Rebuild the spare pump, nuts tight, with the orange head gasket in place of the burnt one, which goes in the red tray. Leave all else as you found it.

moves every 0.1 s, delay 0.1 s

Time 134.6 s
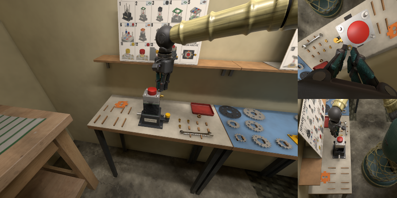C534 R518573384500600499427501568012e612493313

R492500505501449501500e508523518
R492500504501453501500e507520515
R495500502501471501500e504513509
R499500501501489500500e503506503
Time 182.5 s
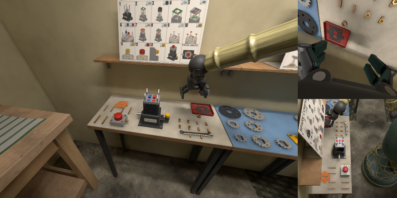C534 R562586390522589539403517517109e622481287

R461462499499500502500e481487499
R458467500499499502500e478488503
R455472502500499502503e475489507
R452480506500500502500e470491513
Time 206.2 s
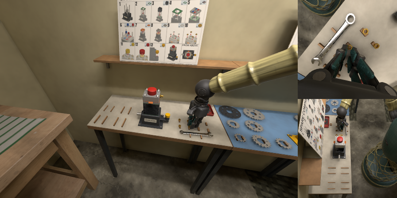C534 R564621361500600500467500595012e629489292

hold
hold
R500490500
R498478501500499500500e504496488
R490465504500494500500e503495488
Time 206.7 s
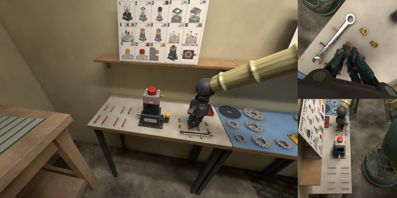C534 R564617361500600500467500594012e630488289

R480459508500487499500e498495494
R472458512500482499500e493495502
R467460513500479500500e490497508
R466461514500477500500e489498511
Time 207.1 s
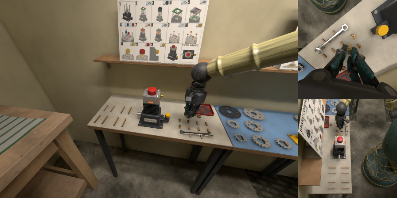C534 R553599366500600500445500584012e628486289

R466461515500477500500e487499512
R465461515500477500500e486499514
R464462515500477500500
R464462516500477501500
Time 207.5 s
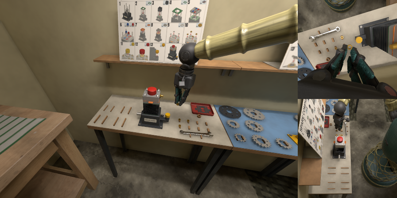C534 R538582373501600500420500560012e621485294

R463464517500477501500e481500519
R462467518500477500500e478501522
R462472520500477500500e475502524
R465481519500480500500e476503523
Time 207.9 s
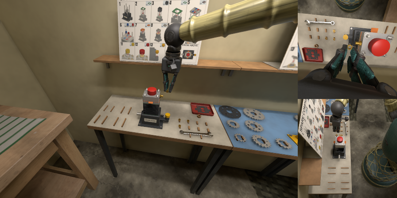C534 R523568381500600500404500529012e612485303

R471492516500485500500e479505521
R483505510501491500500
R494512504
R499509500
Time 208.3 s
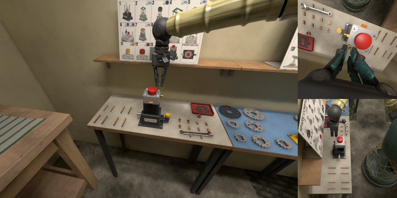C534 R515568385501600500401500515012e606487309

hold
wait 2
R500500500
hold
hold
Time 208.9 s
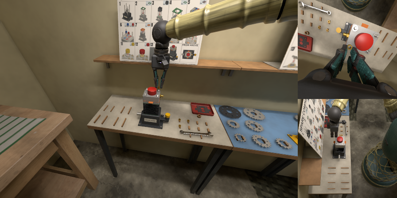C534 R515569385500600500401500515012e606487310

R500503500499500500500
R500507500
R500508500
R500507500500504500500
R503505498500521500500e497493494
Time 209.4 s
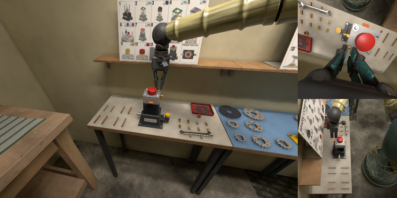C534 R515571385500600500401500515012e605487310

R506502496500539500500e492484486
R507501494500548500500e486478480
R506501493499550500500e482476478
R504501492499549500500e478475478
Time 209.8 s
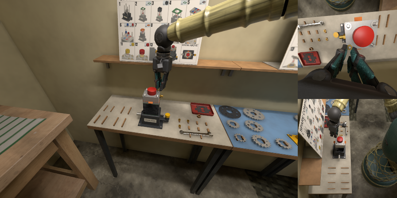C534 R518572384499600500426499567012e600479303

R503501491499549499500e475475477
R501501490499550499500e470475477
R499501490499550500500e467476476
R497501490499550500500e463477477
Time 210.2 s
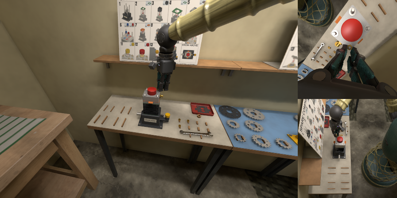C534 R519572381499600500491500600012e589468292

R496501491499546500500e462480479
R496501494499528500500e475488487
R497501497499510500500e490496496
R498501499
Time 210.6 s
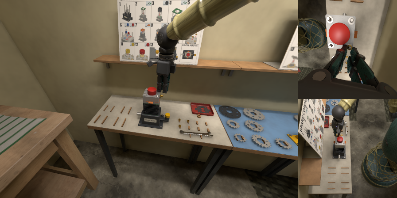C534 R519572378500600500544500590012e579463286

hold
hold
hold
R499501500500496500510
R500501503500479500507e518510512
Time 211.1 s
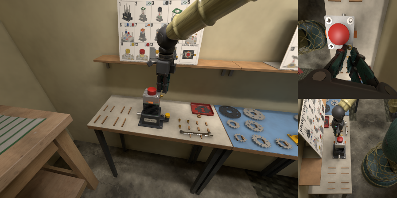C534 R519572378500600500543500590012e579463286

R501501507500459500500
R502501510500450500500e537523525
R500500509500449500500e536526526
R497499509501450500500e531526525
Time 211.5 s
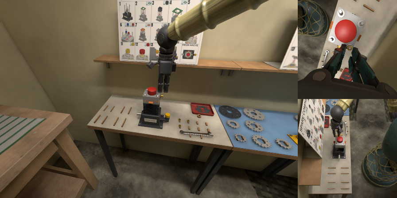C534 R519573381500600500485500599019e593472296

R496500509501449500500e526526525
R495501507500449500500e522525524
R493500506500450500500e518525523
R491499505501450500500e515525522
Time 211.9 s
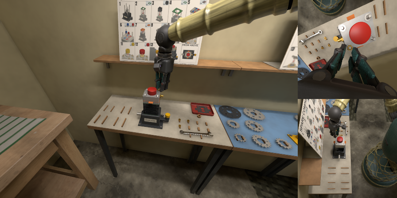C534 R517573384500600499421500561019e603483306

R491500503501453500500e512522519
R495501501500470500500e507514512
R499500500500493500481e502503503
R503499498500520500500
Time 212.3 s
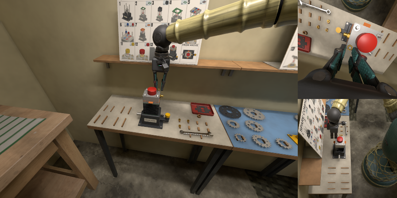C534 R515573385500600500401500511019e607489311

R506500497500541500500e489481484
R508500495499550500500e486478480
R508500494499551500500e483476478
R506500492499551499500e479474477
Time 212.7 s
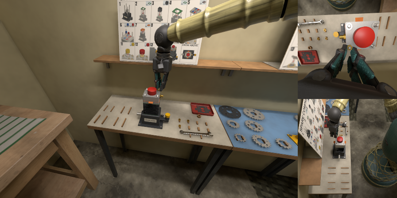C534 R517573384499600500424499565012e601480303

R504500491499551499500e475474477
R502500490499551499500e471475476
R501500490499550499500e467475476
R499500490499550500500e463476476
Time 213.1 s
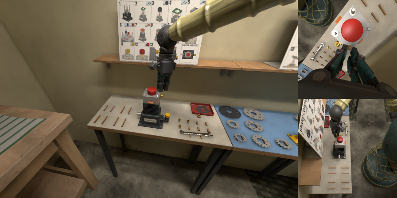C534 R519573381499600500490500600012e590469293

R497500490499547500500e462479478
R498500494499529499500e475488487
R499500498499507499510
R500500503499480500507
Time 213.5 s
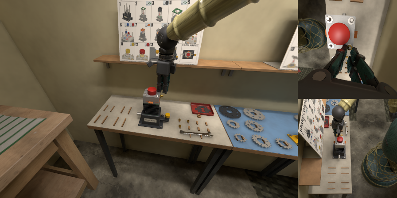C534 R519573378500600500543500590012e580463287

R501500507500459500500e533518521
R502500510500450500500e538524525
R500500509500449500500e535526525
R497500508500450500500e530526525
